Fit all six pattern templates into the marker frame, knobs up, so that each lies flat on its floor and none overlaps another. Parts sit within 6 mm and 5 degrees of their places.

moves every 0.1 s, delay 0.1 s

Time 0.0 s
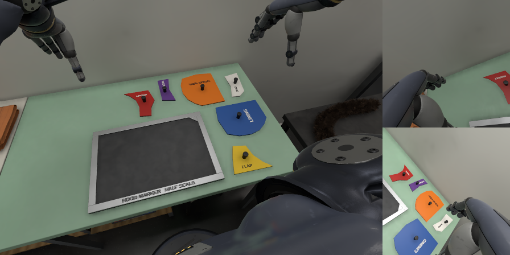C554 R545560351500600500446500584096t515488623i521606624m504606625r487607622l472604602e615510274 L426570349500600500554500416096t515512623i521394624m504394625r487393622l472396602e395551266

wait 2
Ri501500500r500489501l500498501
Ri502500500m501500500r500458494l502476507
Rm502500500r502436467l506446496
Rm502500500r503448447l507439468
Ri501500500r502476456l504462454
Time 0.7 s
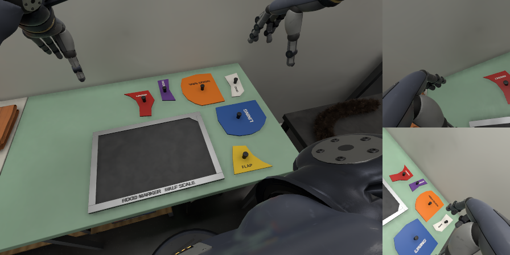C554 R545560350500600500446500584096t515488623i523605624m505606625r488564614l474578609e615510274 L426570349500600500554500416096t515512623i521394624m504394625r487393622l472396602e395551266

Rl502488463
Rl500500483
Rt500501500i500499500m500499500r500501495l501500494
R500506505t500509501i500488501m500491500
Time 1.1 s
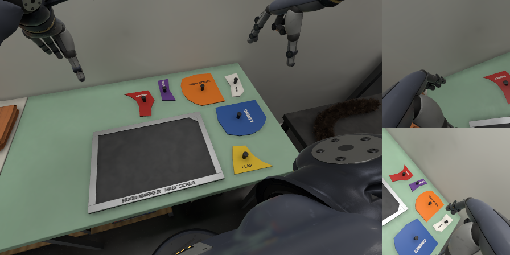C554 R545560350500600500446500584096t515488623i524605624m506606625r490540570l478539562e615510274 L426570349500600500554500416096t515512623i521394624m504394625r487393622l472396602e395551266

R501514514500499500500t500511501i500485501m500488500
R501525525500498500500t500515501i500487500m500488500
R501534534500497500500t500512500i500489500m500488500
R501540540500496500500t500513500i500488500m500488500
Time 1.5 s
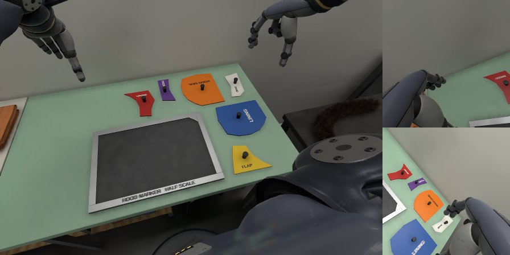C554 R546566356500600500445500584079t515499624i524591625m506595625r490540566l479539559e615512280 L426570349500600500554500416096t515512623i521394624m504394625r487393622l472396602e395551266

R502542543500497500500t500513500i500487500m500488500
R502543543501497500500t500513500i500488500m500488500
R502543543501496500500t500511500i500488500m500488500
R502543543501496500500t500509500i500495500m500488500
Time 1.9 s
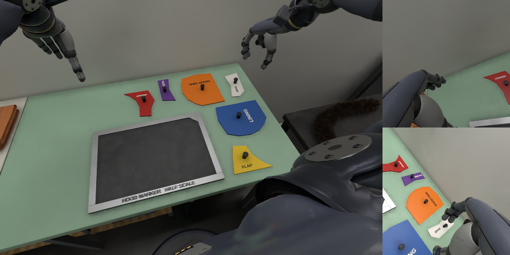C554 R546584374500600499441500581048t515515624i524576625m506580625r490540566l479539559e615523297 L426570349500600500554500416096t515512623i521394624m504394625r487393622l472396602e395551266

R502543543501497500500t500508500i500495500m500495500
R502543544501497500500t500503500m500495500
R502543544501497500500t500503500
R501541542501497500500t500503499i500498499m500496499r500500499
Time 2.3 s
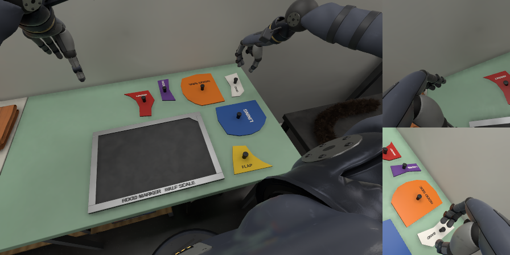C554 R547602393499600499437500577030t515525624i524568625m506570625r490540566l479539559e611548312 L426570349500600500554500416096t515512623i521394624m504394625r487393622l472396602e395551266

R501536538501497499500t500500499i500499500m500499500r500500499
R500529531501497499500t500501500r500499500
R500522523r500500501
R500512514501499500500
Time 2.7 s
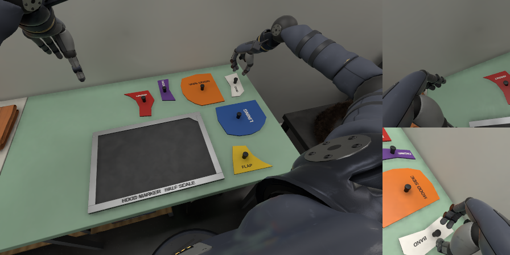C554 R547619408500600499433500574026t515526624i524567625m506567625r490540566l479539559e599572321 L426570349500600500554500416096t515512623i521394624m504394625r487393622l472396602e395551266

R500504506
hold
Rr500500499
hold
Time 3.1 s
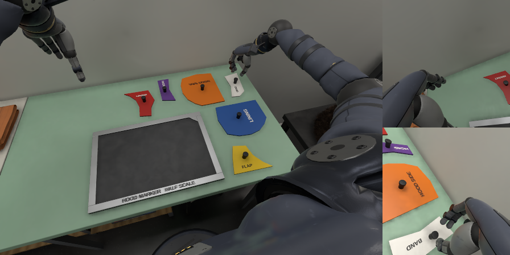C554 R547622412500600500432500574026t515527624i524567625m506568625r490540567l479539560e596575323 L426570349500600500554500416096t515512623i521394624m504394625r487393622l472396602e395551266

hold
R500510499
R500520499t500505499i500498499m500497499
R500523499t500502500i500498500m500497500
R500520500t500503500m500498500
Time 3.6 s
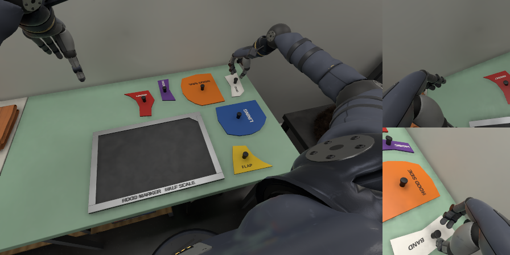C554 R547626412500600500432500574024t515527624i524567625m506567625r490540566l479539559e595576323 L426570349500600500554500416096t515512623i521394624m504394625r487393622l472396602e395551266

R500515500i500499500m500498500
R500510499t500503500i500495500m500495500
Rt500504500
Ri500496500m500495500
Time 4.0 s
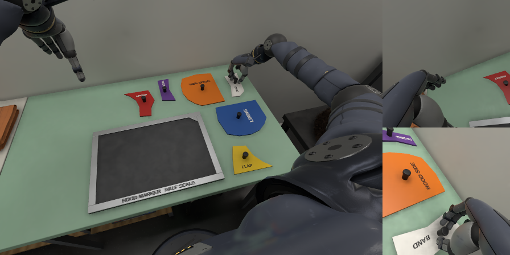C554 R547633412500600500432500574018t515530624i524564625m506563625r490540566l479539559e594579322 L426570349500600500554500416096t515512623i521394624m504394625r487393622l472396602e395551266

Rt500504500i500495500m500495500
Rt500504500i500495500m500495500
Rt500499500i500495500m501500500
Rt500501500i500498500m500499499
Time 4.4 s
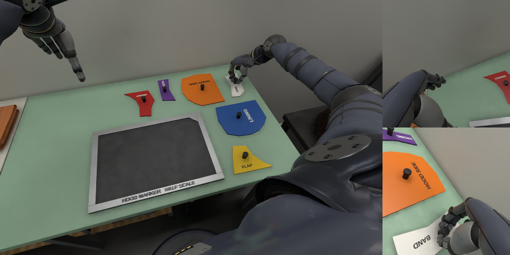C554 R547633412500600500432500574010t515533625i524558626m506558626r490540566l479539559e594579322 L426570349500600500554500416096t515512623i521394624m504394625r487393622l472396602e395551266

Rt500506498i499498499m500497498
Rt501511497i499497499m500494498r500500497l500500498
Rm500495498l501500497
R500499500r500500497
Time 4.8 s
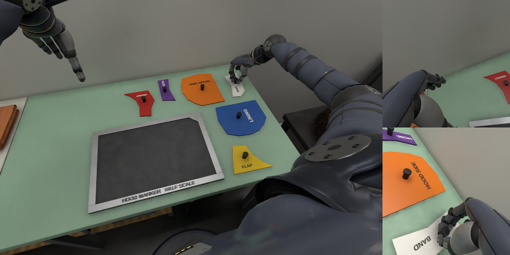C554 R547633412500600500432500574008t515534624i523557625m506558625r490540565l479539559e594579322 L426570349500600500554500416096t515512623i521394624m504394625r487393622l472396602e395551266

R500495500i499497498r500500497l501501497
R500490500i499496498r500500497
R500482500r500500497l500500498
R500478500m499495498r500500497l500500498
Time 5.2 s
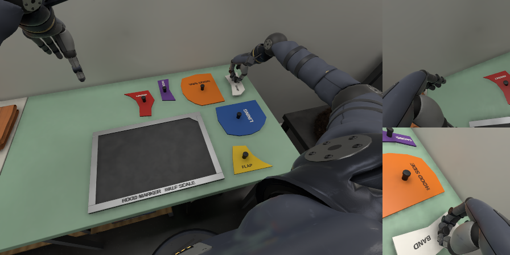C554 R547631412500600500432500574007t516535624i523557625m506558625r490540561l479540555e595578322 L426570349500600500554500416096t515512623i521394624m504394625r487393622l472396602e395551266

R500484500l500500498
Rt500509497r500501497l500501498
Rm500495498l500501498
hold
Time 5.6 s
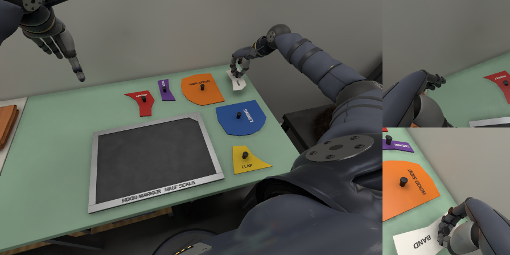C554 R547625412500600500432500574007t516535624i523557625m506557625r490540558l479540553e596576323 L426570349500600500554500416096t515512623i521394624m504394625r487393622l472396602e395551266

R498498498500499500500r500501499l500501499
R490491490500493500500
R481484481501485500500t500510498m500494498r499501499
R471486471501477500500t500510497r499501499
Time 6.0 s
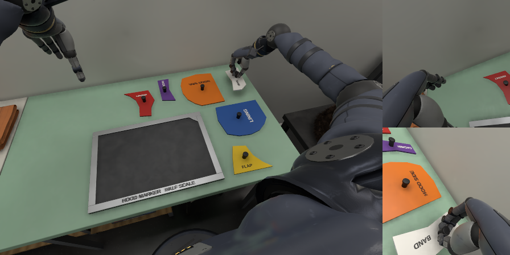C554 R546624410500600500429500571007t515535624i523557625m506557625r490541557l478541551e596576322 L426570349500600500554500416096t515512623i521394624m504394625r487393622l472396602e395551266

R463493463501471500500i499495499r499502499
R458498458501468501500m500494497
R455500456500466501500
R454500455500465501500
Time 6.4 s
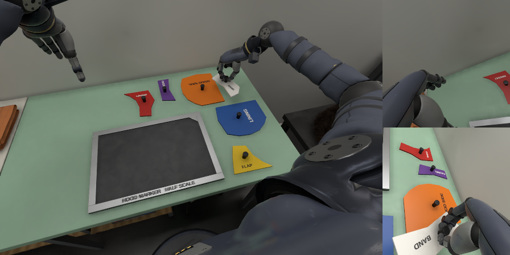C554 R531620396499600502408498538006t515536624i523557626m506557626r490543556l478541551e597576322 L426570349500600500554500416096t515512623i521394624m504394625r487393622l472396602e395551266

R454500455500465501500
R455500455500465502500e480512510
R455499456500465502500
R455500456500465501500
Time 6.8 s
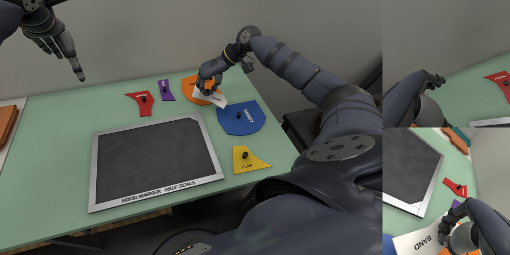C554 R512620376497600502401497487006t515536624i523556626m506557625r489543556l478541551e590581325 L426570349500600500554500416096t515512623i521394624m504394625r487393622l472396602e395551266

R455500456500466501500
R458500460499468502500
R463500465499472502500
R471504472500478501500
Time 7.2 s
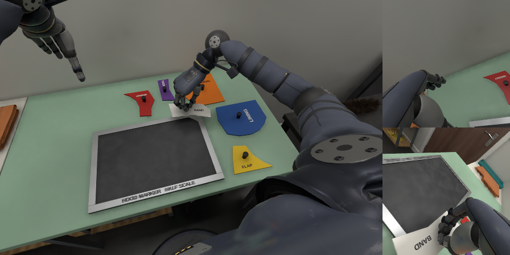C554 R493620358494600500420495440006t515536624i523556626m506557625r489543556l478541551e575588330 L426570349500600500554500416096t515512623i521394624m504394625r487393622l472396602e395551266

R480509480500485500500
R490518489499492500500
R497523497
R500517500
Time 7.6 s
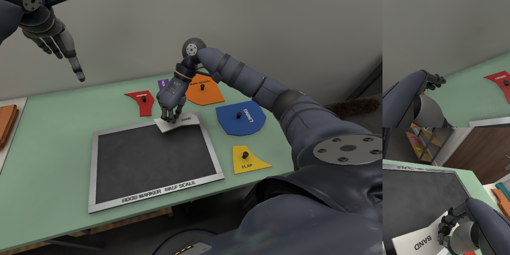C554 R484623349494600498436495423006t515536624i523556626m506557625r489543556l478541551e565592332 L426570349500600500554500416096t515512623i521394624m504394625r487393622l472396602e395551266

hold
R500500500
hold
R500501500
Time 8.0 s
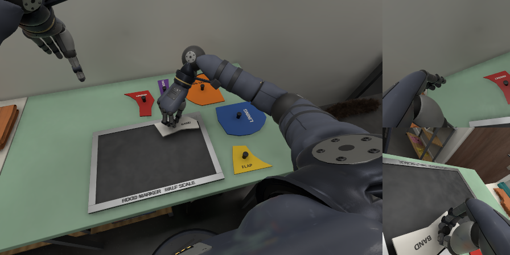C554 R484629349494600498437494423006t515536624i523556626m506557625r489543556l478541551e565593331 L426570349500600500554500416096t515512623i521394624m504394625r487393622l472396602e395551266

R500504500502503500500
R500508499503505500500
R501508499
R501507500501501500500
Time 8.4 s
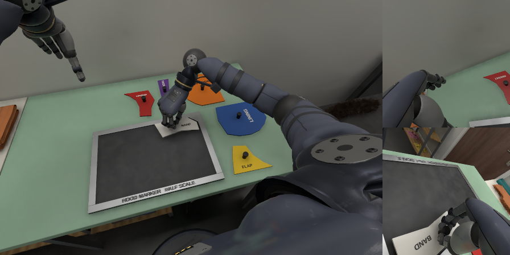C554 R484631349494600500433496425006t515536624i523556626m506557625r489543556l478541551e566594330 L426570349500600500554500416096t515512623i521394624m504394625r487393622l472396602e395551266

R501504503
R502501504
R503499505
R503500506
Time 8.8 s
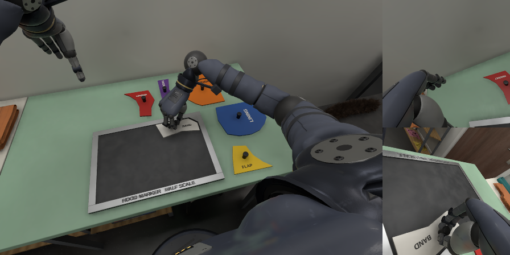C554 R484633350494600501433496426006t515536624i523556626m506557625r489543556l478541551e567594330 L426570349500600500554500416096t515512623i521394624m504394625r487393622l472396602e395551266

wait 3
R500501500t500507498i500496498m500496498
Rt500502499i500499499m500499499
Rt500499500i500501500m500501500
Rt500498500i499502500m500502500
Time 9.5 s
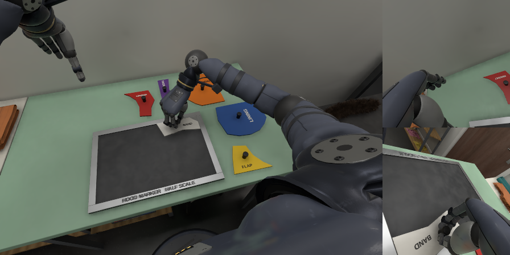C554 R485633351494600501433497426007t516535624i524557625m506558625r489543556l478541551e567594330 L426570349500600500554500416096t515512623i521394624m504394625r487393622l472396602e395551266

Rt500497500i500503500m500503500
Rt500497500i500503500m500503500
R500500499t500498500i500503500
R500499499t500497500i500506500m500505500r500499501l500499501
R500493500500500499500t500495500i500507500m500506500l501498503
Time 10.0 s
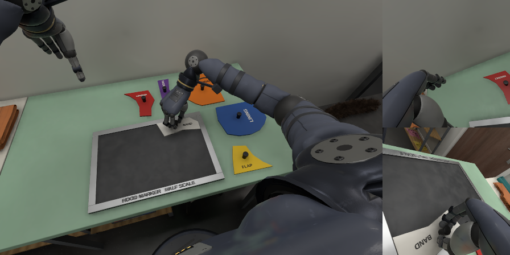C554 R485633351494600501433497426013t515532624i524560625m506561625r489543556l478541551e567594330 L426570349500600500554500416096t515512623i521394624m504394625r487393622l472396602e395551266

R499487500500500498500r500498506l501498505
R499480500500500497500m500503500r500499504l500500504
R501477500499499497500t500498500r501498504l500500503
R512478502499494497500r500499505
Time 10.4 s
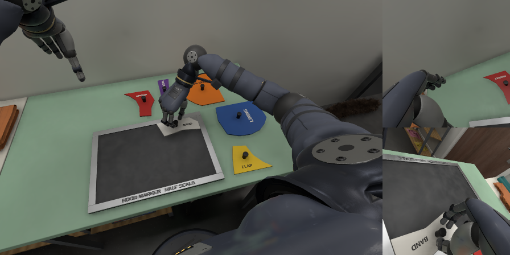C554 R485628351496600501433498426024t515527624i524567625m506567625r490541561l478539555e566592331 L426570349500600500554500416096t515512623i521394624m504394625r487393622l472396602e395551266

R525483505500488497500l501500502
R540491507500482498500
R550497509500478499500l500500502e520484501
R556501510499475500500r500500501e526474502
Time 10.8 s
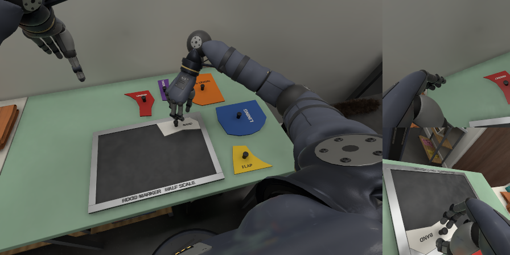C554 R495621353500600501446500416026t515526624i524568625m506567625r490540565l479540558e568588333 L426570349500600500554500416096t515512623i521394624m504394625r487393622l472396602e395551266

R558502511499472500500e528465503
R560502511500472500500e527463502
R559501510500473500500l501500501e524468499
R555501509500475500500e519477497
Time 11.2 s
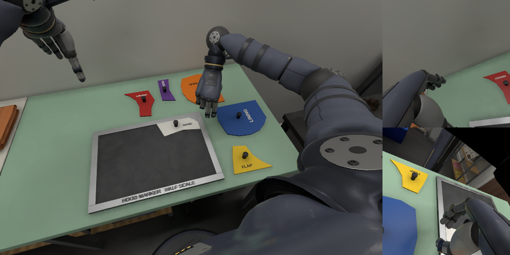C554 R519621358500600500483500401026t515526624i524568625m506567625r490540566l478540559e580574334 L426570349500600500554500416096t515512623i521394624m504394625r487393622l472396602e395551266

R548501509500477499500e516479496
R537501507500482499500
R526500505500487500500
R514500502500493499500
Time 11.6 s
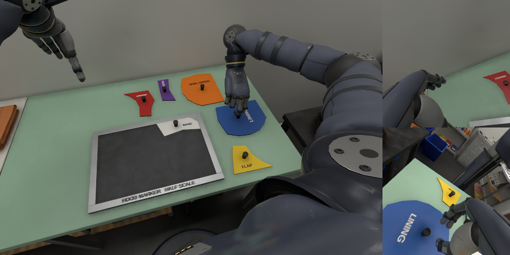C554 R540622361500600500516500401026t515526624i524568625m506567625r490540566l479540560e587565332 L426570349500600500554500416096t515512623i521394624m504394625r487393622l472396602e395551266

hold
R500500500
R499500500500500500500
hold
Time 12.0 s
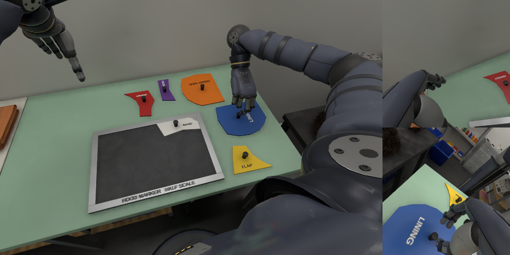C554 R544622362500600500522500402026t515526624i524568625m506567625r490540566l479540560e589565332 L426570349500600500554500416096t515512623i521394624m504394625r487393622l472396602e395551266

R500502500t500503500i500497500m500497500
R500511501i500498500m500498500r500500499
R499520501t500502500i500497500m500498500r500501500
R499524501t500502500m500499500r500500499
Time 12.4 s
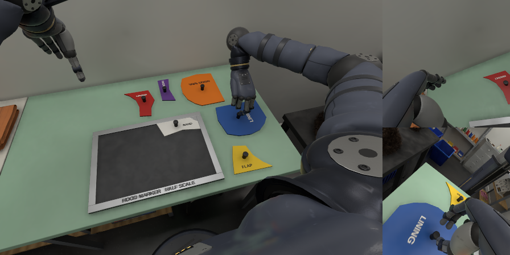C554 R544625362500600500522500402022t515529624i524566625m506565625r490540566l479540560e588566332 L426570349500600500554500416096t515512623i521394624m504394625r487393622l472396602e395551266

R500521500t500506499i500496499m500496499r500500498l500500498
R500515500t500503500i500495500m500495500r500499500l500499500
R500509499t500502500r500500501
Rt500497501i500497501m500496501
